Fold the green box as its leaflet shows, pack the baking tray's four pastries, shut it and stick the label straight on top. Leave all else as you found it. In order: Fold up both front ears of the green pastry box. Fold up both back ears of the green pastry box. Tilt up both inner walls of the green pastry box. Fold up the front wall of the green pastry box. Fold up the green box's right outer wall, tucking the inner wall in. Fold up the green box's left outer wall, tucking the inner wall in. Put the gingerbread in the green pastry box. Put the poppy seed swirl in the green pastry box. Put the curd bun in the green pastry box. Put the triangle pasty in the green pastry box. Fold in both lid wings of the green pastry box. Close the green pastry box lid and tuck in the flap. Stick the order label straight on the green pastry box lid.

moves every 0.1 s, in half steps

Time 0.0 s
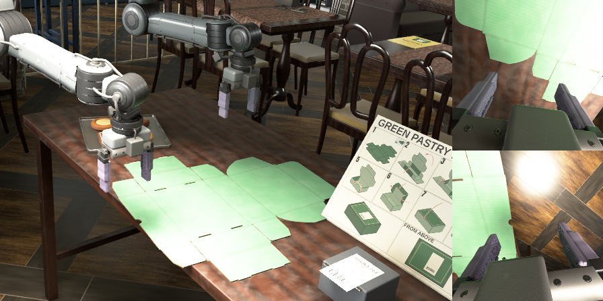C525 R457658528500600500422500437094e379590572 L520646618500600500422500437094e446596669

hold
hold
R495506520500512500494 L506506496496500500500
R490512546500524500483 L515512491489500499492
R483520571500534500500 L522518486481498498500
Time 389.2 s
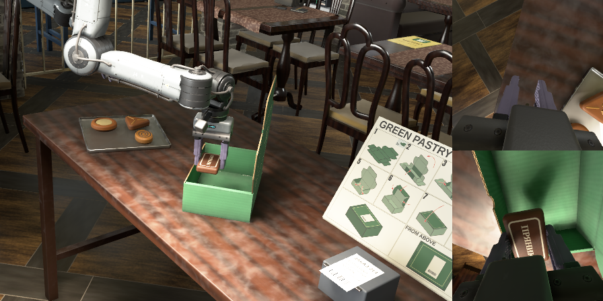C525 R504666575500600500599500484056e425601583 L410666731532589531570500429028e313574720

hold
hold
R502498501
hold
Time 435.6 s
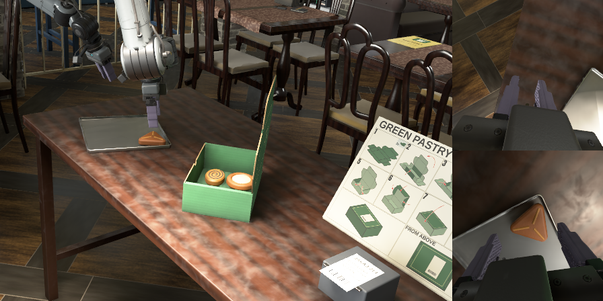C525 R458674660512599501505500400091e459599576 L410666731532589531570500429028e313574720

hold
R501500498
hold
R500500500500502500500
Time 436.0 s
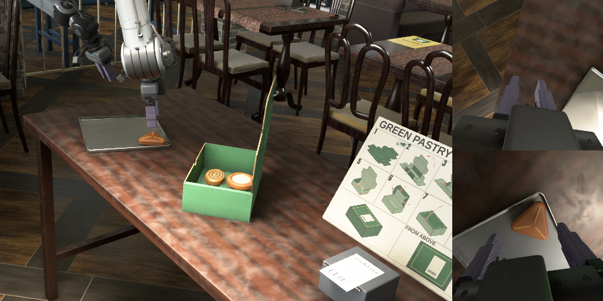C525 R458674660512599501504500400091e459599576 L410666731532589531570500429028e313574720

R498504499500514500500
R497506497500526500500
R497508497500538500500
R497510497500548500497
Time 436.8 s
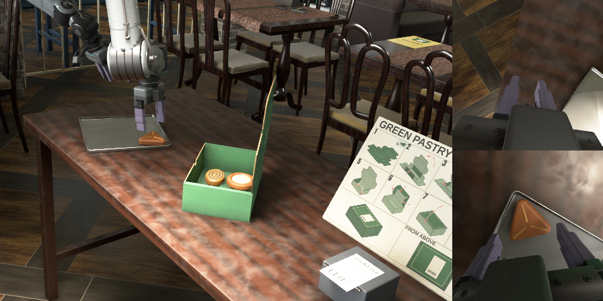C525 R456678658510599493444500417088e451601576 L410666731532589531570500429028e313574720

R497512497500550500500
R495510496500550500500
R495508496501542498500e478502496
R498506495501532498500
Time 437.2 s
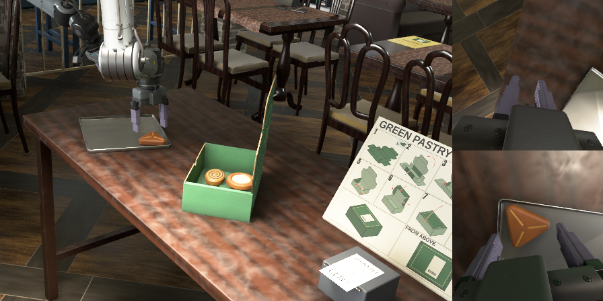C525 R455680657507599490419500441088e446601576 L410666731532589531570500429028e313574720

R497504497500518500500
hold
hold
hold
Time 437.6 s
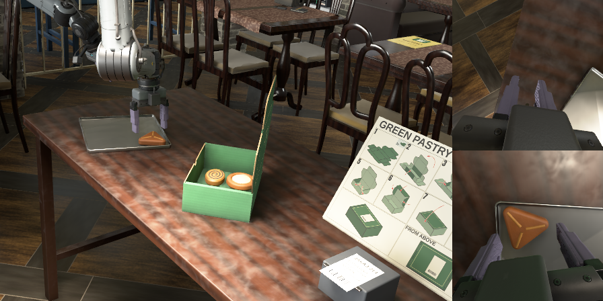C525 R455681657506599490416500445088e445601576 L410666731532589531570500429028e313574720

R500516500
R501530498
R499536497
R498534499
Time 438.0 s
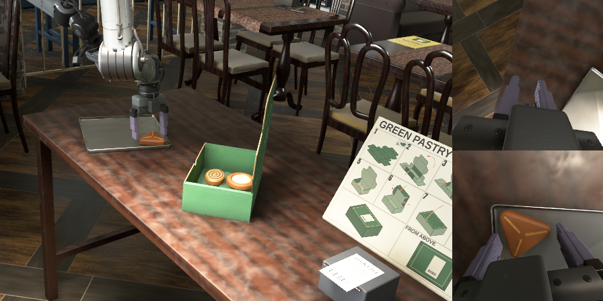C525 R455687656507599490416500445088e445601577 L410666731532589531570500429028e313574720

R500528500
R500520500
R500510500500502500500
hold
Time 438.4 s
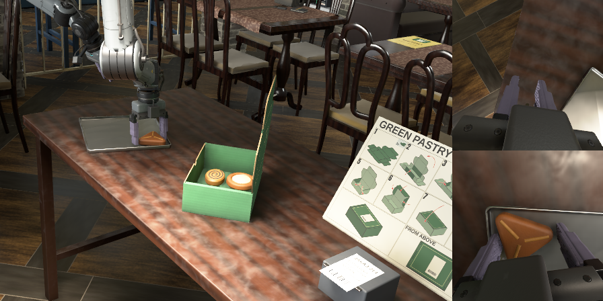C525 R455691656506599490416500446088e446601579 L410666731532589531570500429028e313574720

hold
R500500500500500500492
hold
hold
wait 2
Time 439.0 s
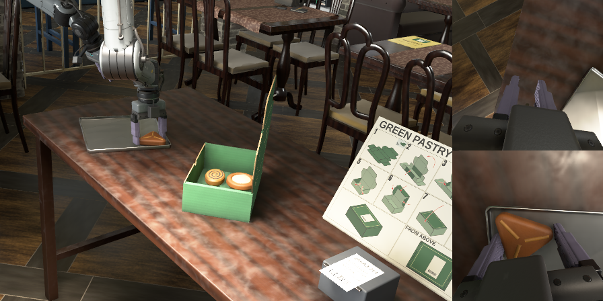C525 R455691656506599490416500446080e446601579 L410666731532589531570500429028e313574720

hold
R500502500500500500490
hold
hold
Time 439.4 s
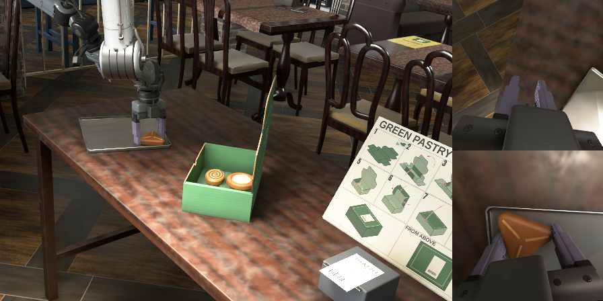C525 R455691656506599490416500446073e446601579 L410666731532589531570500429028e313574720

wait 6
R500502500
hold
hold
hold
R500500500500500500495
hold
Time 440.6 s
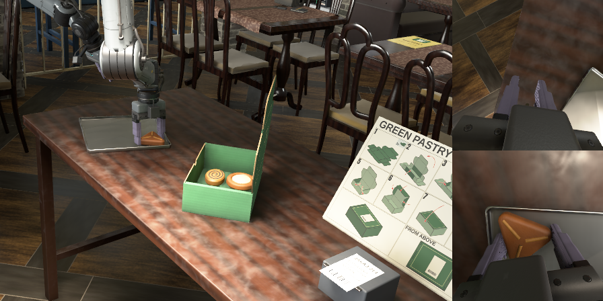C525 R455691656507599490416500446071e446601579 L410666731532589531570500429028e313574720

hold
hold
hold
R500500500500500500490
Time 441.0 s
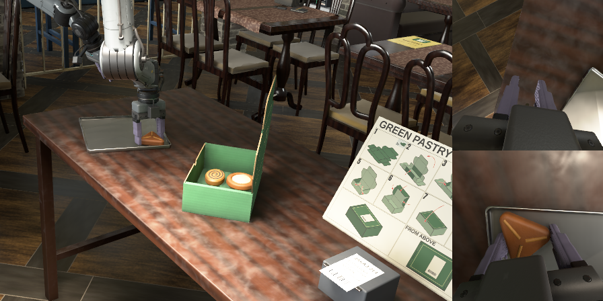C525 R455691656507599490416500446066e446601579 L410666731532589531570500429028e313574720

hold
R500500500500500500503
hold
hold
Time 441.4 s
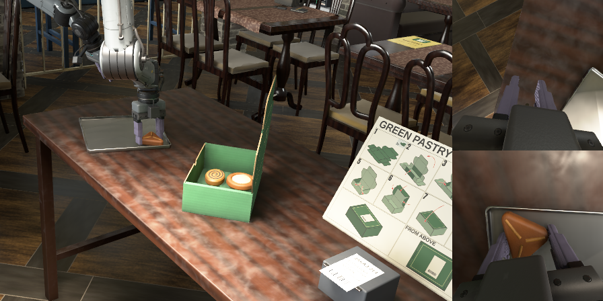C525 R455691656507599490416500446067e446601579 L410666731532589531570500429028e313574720

hold
R500500500500500500503
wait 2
R500500500500500500497
hold
R500498500500500500509
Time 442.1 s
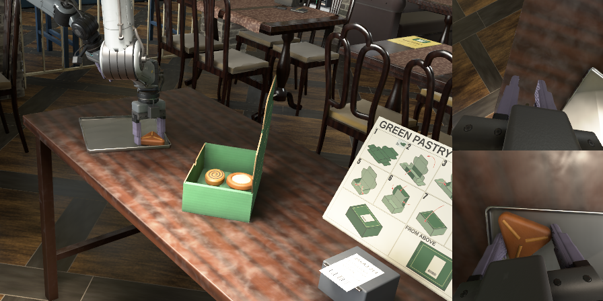C525 R455691656507599490416500446071e446601579 L410666731532589531570500429028e313574720

hold
R500500500500500500490
hold
hold
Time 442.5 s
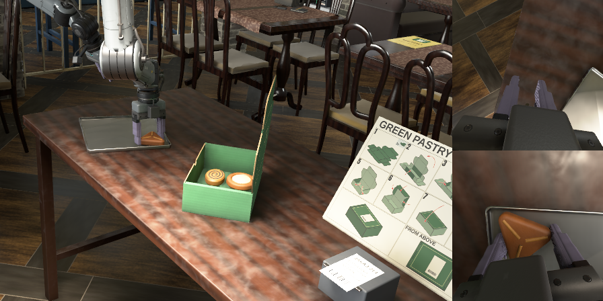C525 R455691656507599490416500446070e446601579 L410666731532589531570500429028e313574720

hold
hold
R500500500500500500505
hold
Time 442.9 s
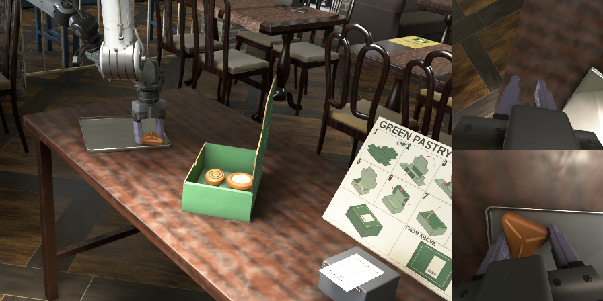C525 R455691656507599490416500446063e446601579 L410666731532589531570500429028e313574720

hold
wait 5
R500500500500500500497
R500500500500500500509
R500498500
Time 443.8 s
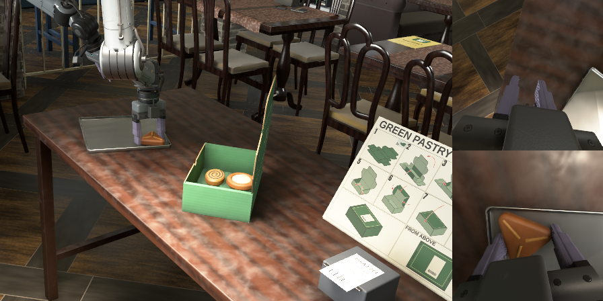C525 R455691656507599490416500446071e446601579 L410666731532589531570500429028e313574720

R500490500
R500482500
R500478500
R500476500
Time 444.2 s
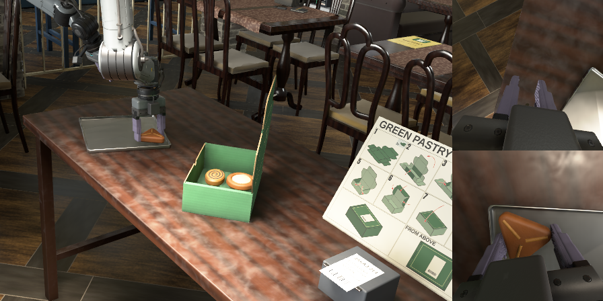C525 R455688657506599490416500446071e445601578 L410666731532589531570500429028e313574720

R500478500500500500490
R501484498
R500490500
hold
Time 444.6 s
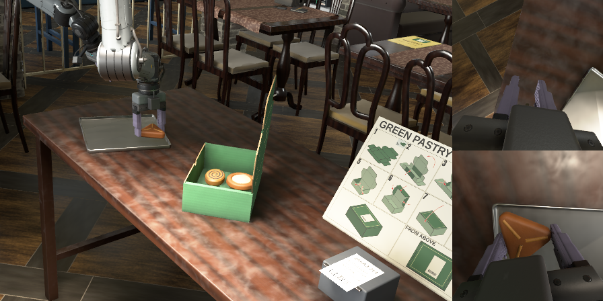C525 R455684656506599490416500446070e445601576 L410666731532589531570500429028e313574720

hold
R500500500500500500503
hold
hold
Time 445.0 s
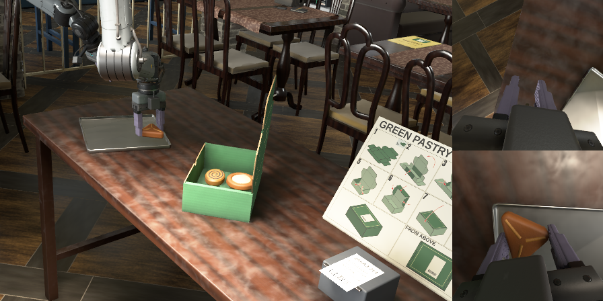C525 R455684656506599490416500446062e445601576 L410666731532589531570500429028e313574720

hold
hold
hold
hold
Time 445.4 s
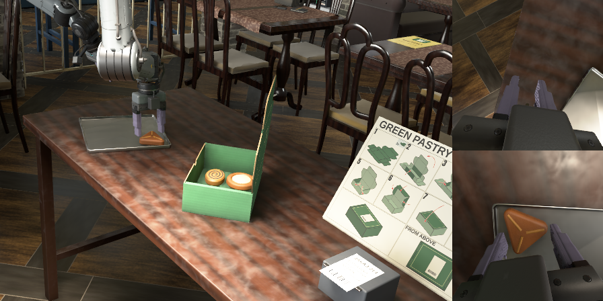C525 R455684656506599490416500446070e445601576 L410666731532589531570500429028e313574720

hold
hold
R503480499
R508458493500498500500
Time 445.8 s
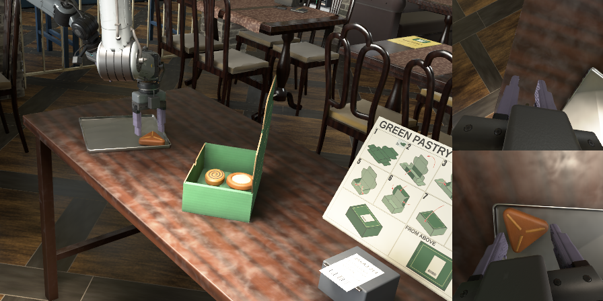C525 R455682656506599490416500446070e444601576 L410666731532589531570500429028e313574720

R526450468500492500500
R543448445500486500500
R556452431500482500500
R559458428498480499500
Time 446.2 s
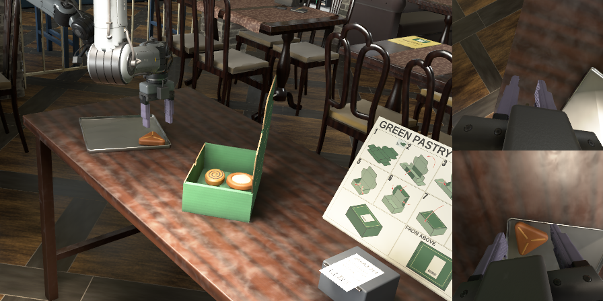C525 R464671646507599491421500438070e441600564 L410666731532589531570500429028e313574720

R561470425498480499500
R564480424500478500500
R565490422500478500500
R565498422498476499500
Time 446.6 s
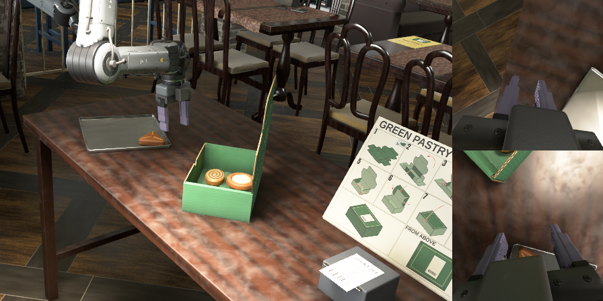C525 R478666629509599492433500426070e433597554 L410666731532589531570500429028e313574720

R565500422498476499500
R565500420500476500500
R565500420500476500500e473500510
R565500420500476500500
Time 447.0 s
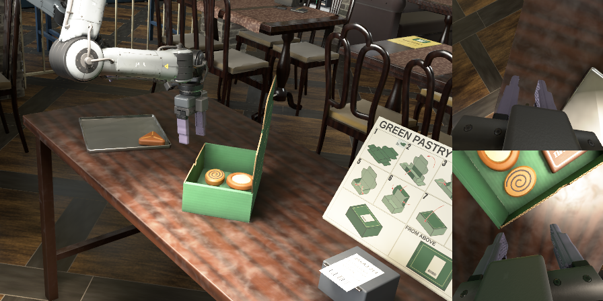C525 R492666611510599494448500414070e425596554 L410666731532589531570500429028e313574720

R567498421500478500500
R565500422498478499500
R565500420498476499500
R568498419499478497500e534510513
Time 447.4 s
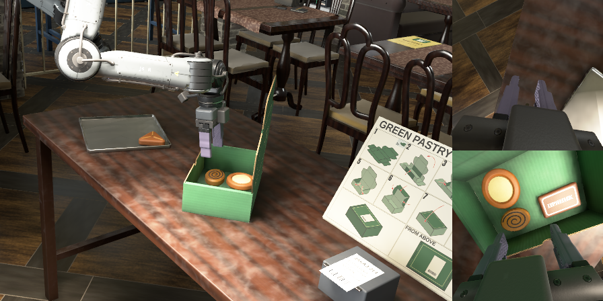C525 R507666593511599496465500406070e425598560 L410666731532589531570500429028e313574720

R565500422500480500500e546508501
R562500423500480500500
R553498436500484500500
R537498453498488499500
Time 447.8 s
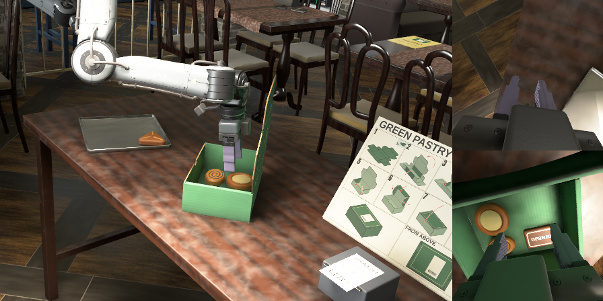C525 R520666576512599498479500402070e435598560 L410666731532589531570500429028e313574720

R519500478
hold
R500500500
hold
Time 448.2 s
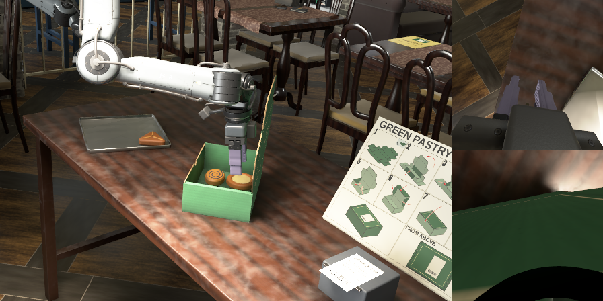C525 R523666573512599498482500402070e437598558 L410666731532589531570500429028e313574720

hold
hold
R485500517500504500500
R470500537500510500500
R454502558500514500500
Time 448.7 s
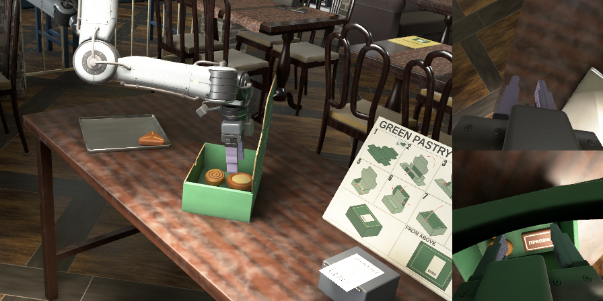C525 R519666577512599497478500402070e434598559 L410666731532589531570500429028e313574720

R443500571500518500506
R436500576500520500500
R436500576500520500500
R439500575502520501500
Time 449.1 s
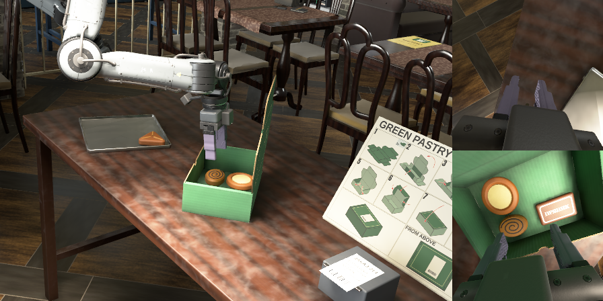C525 R506666594511599495464499407070e424597559 L410666731532589531570500429028e313574720

R438500577502522501511
R437500579500524500500
R438500577500522500500
R439500575500522500500
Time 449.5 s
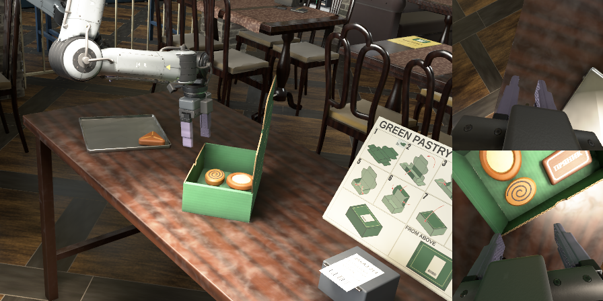C525 R492665611510599493448500415081e425595553 L410666731532589531570500429028e313574720

R438502577502522501507
R437500579502522501500
R435500578500522500500
R436504576500522500500
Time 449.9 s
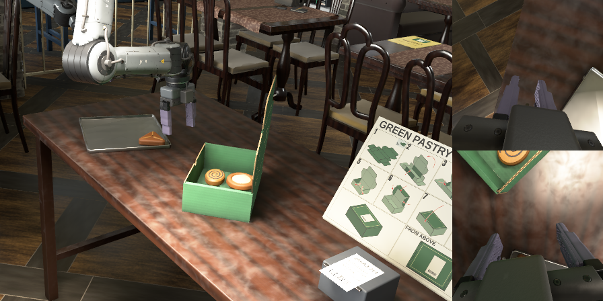C525 R478665628509599491434500425088e434596553 L410666731532589531570500429028e313574720

R438510577502522501500
R439520575502520501500
R440530574500518500500
R443540571500518500500
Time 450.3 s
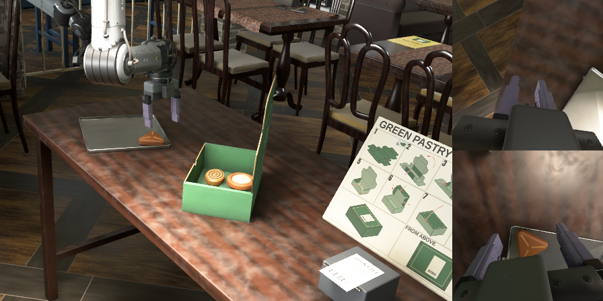C525 R465670645508599490423500437088e442599563 L410666731532589531570500429028e313574720

R448544566502516501500
R457540551502512501500
R470528537502508501500
R485514519500504500500
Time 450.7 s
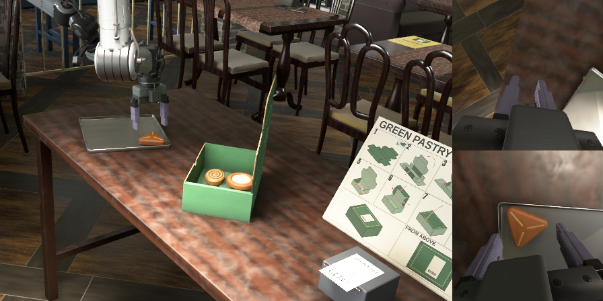C525 R455678657507599490417500445088e444601575 L410666731532589531570500429028e313574720

R496504505500502500500
hold
R501500498
R500502500
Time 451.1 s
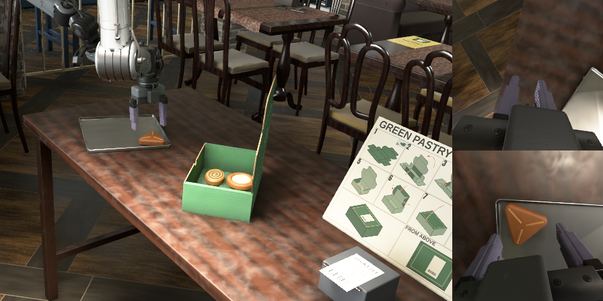C525 R455679658507599490416500446088e444601576 L410666731532589531570500429028e313574720

R503518495500498500500
R502534490500496500500
R502540490
R502540496
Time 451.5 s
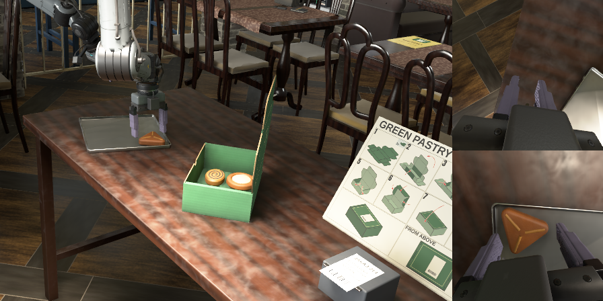C525 R455685656507599490417500444088e444601576 L410666731532589531570500429028e313574720

R500532500
R500522500
R500514500
hold
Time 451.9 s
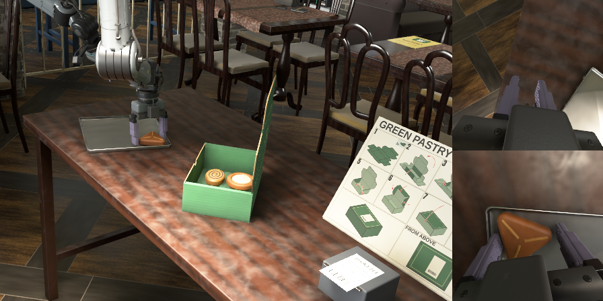C525 R455691656507599490417500444088e444601578 L410666731532589531570500429028e313574720

hold
R498500499500500500492
hold
R500500500
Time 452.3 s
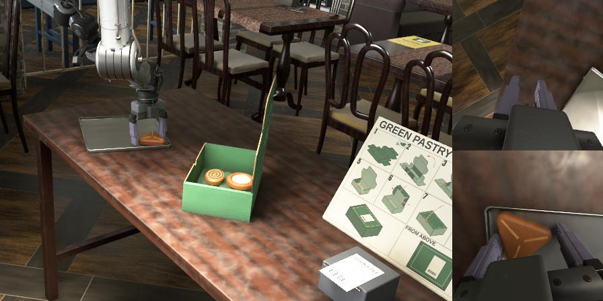C525 R455691656507599490417500444085e444601578 L410666731532589531570500429028e313574720

hold
hold
hold
R500500500500500500491
hold
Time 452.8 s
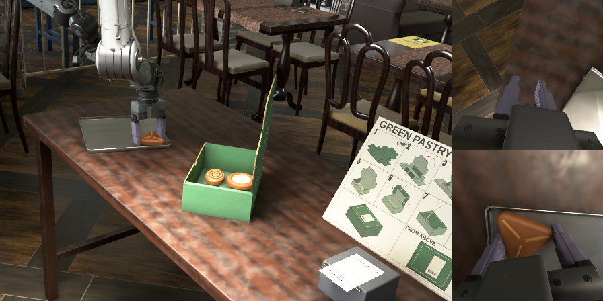C525 R455691656507599490417500444074e444601578 L410666731532589531570500429028e313574720

R500502500500500500494
hold
hold
hold
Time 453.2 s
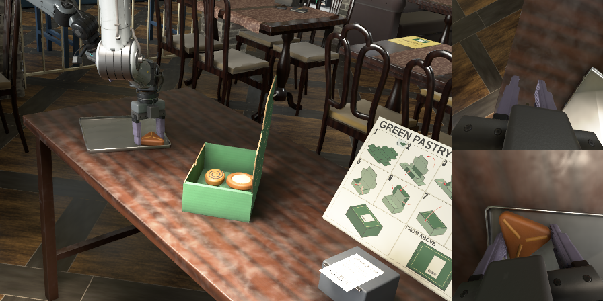C525 R455691656507599490417500444069e444601578 L410666731532589531570500429028e313574720

hold
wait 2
R500488500
R500474500
R500470500
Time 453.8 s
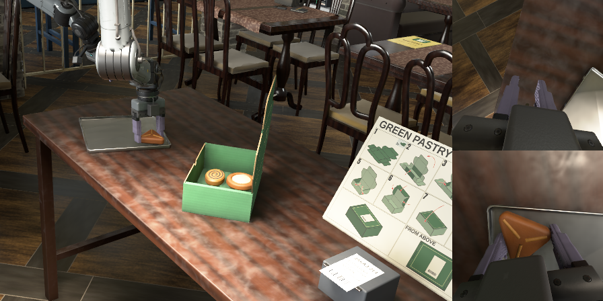C525 R455688656507599490417500444069e444601577 L410666731532589531570500429028e313574720

R500472500
R500484500
hold
hold
